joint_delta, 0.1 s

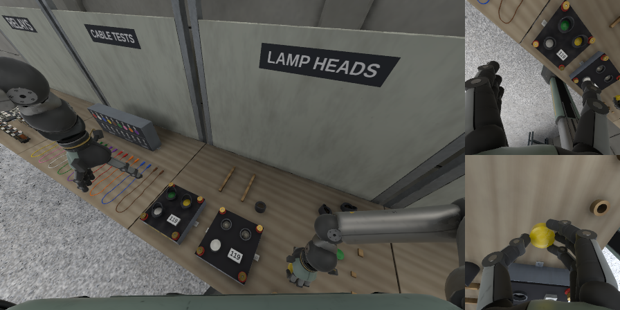R joints 62 59 -115 135 -60 -43 -11, 227 -240 71, 0 1 -100, -98 21 0, 37, tips 0 -28 145, 23 15 146, 0 27 147, -23 14 146. L joints 149 63 -142 120 -81 22 -122, 426 380 390, -1 0 -100, 17 -98 0, 126, tips 0 76 145, 23 -74 147, 0 -74 147, -23 -74 147. Torso joints 924. Base. Camera 135 -1 801, 69 -1 -73, -1 -100 0

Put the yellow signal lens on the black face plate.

R530395532482409543637485t500510497i500496498m500494499r500495498 L502502500501499500500500 B500500500
